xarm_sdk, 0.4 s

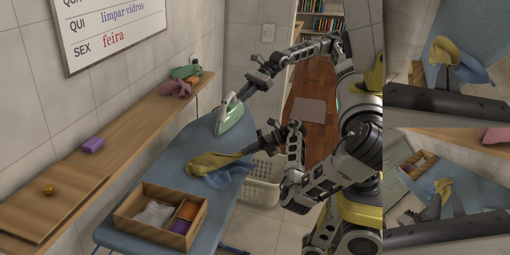R 432 -185 1137, 56 59 -57, 73 -69 0, 22. L 384 -77 958, 83 21 -51, -46 -25 -85, 2. Base. Camera 236 941 1653, 30 -81 -50, -94 -33 -2
right.set_servo_cartesian([432.3, -185.1, 1136.9, 179.9, -54.9, 46.7])
right.set_gripper_position(168)
left.set_servo_cartesian([384.2, -77.1, 958.3, -120.9, -6.4, -72.2])
left.set_gripper_position(14)
base.move(0.0, 0.0, 0.0)

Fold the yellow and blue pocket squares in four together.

right.set_servo_cartesian([432.3, -185.1, 1136.5, 179.9, -54.9, 46.7])
left.set_servo_cartesian([367.0, -83.8, 941.5, -127.1, 0.0, -75.3])
left.set_gripper_position(26)
